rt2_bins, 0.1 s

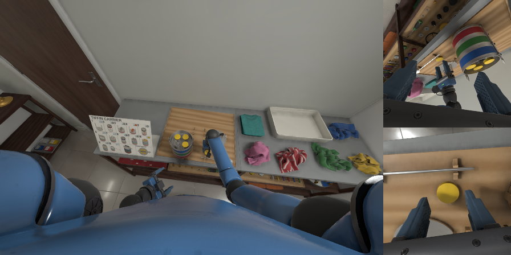R 481 -92 60, 0 0 -100, -4 100 0, 57. L 233 147 240, 59 -32 -74, 76 52 38, 94. Base. Camera 100 5 940, 55 4 -84, 7 -100 0

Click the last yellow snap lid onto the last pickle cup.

0 128 128 121 128 128 128 99 128 128 128 128 128 128 0 128 128 128
